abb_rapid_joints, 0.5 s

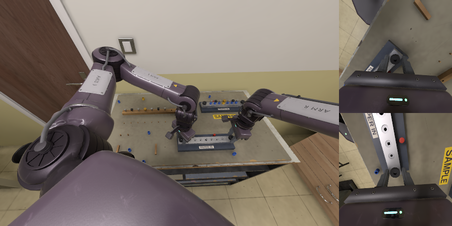R joints 107 5 -131 76 -55 25 -139, 551 -50 76, 0 0 -100, 85 53 0, 36. L joints 97 45 -110 121 -74 -4 149, 382 161 77, 0 0 -100, 27 96 0, 36. Torso joints 798. Base. Head 36 50. Camera 119 47 624, 52 38 -77, 59 -81 0
T_ROB_R: MoveAbsJ [107.1,5.3,-130.8,76.0,-55.2,25.3,-139.3], vmax, fine, tool0;
T_ROB_R: g_MoveTo 36.0;
T_ROB_L: MoveAbsJ [97.0,44.9,-109.9,121.1,-74.4,-3.5,149.2], vmax, fine, tool0;
T_ROB_L: g_MoveTo 35.7;
Set_torso [797.6];
Set_base [0.0,0.0,0.0];
Set_head [36.0,49.7];

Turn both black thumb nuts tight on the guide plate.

T_ROB_R: MoveAbsJ [107.1,5.3,-130.9,75.9,-55.2,25.4,-139.4], vmax, fine, tool0;
T_ROB_R: g_MoveTo 16.0;
T_ROB_L: MoveAbsJ [96.9,45.0,-110.0,121.1,-74.3,-3.6,149.1], vmax, fine, tool0;
T_ROB_L: g_MoveTo 15.7;
Set_base [0.0,-0.1,0.0];
